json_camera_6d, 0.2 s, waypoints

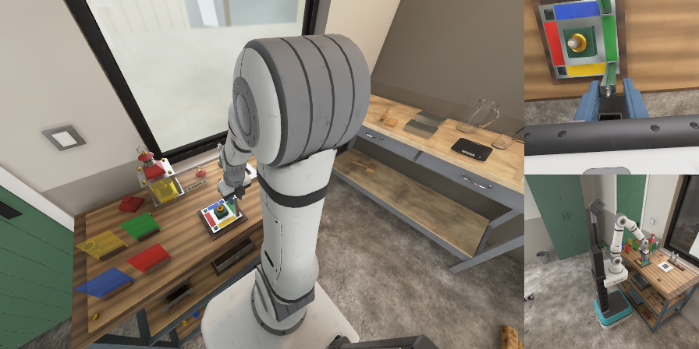R -105 96 686, -9 63 77, 80 -41 43, 28. Base. Camera 707, 0 -72 -70
{"arm": {"position": [-0.105, 0.096, 0.686], "rotation": [-0.589, -0.657, 0.470, 0.803, -0.411, 0.432], "gripper": 0.028}, "base": [0.000, 0.000, 0.000]}

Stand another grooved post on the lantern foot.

{"arm": {"position": [-0.105, 0.081, 0.671], "rotation": [-0.589, -0.657, 0.470, 0.803, -0.411, 0.432], "gripper": 0.034}, "base": [0.000, 0.000, -0.001]}
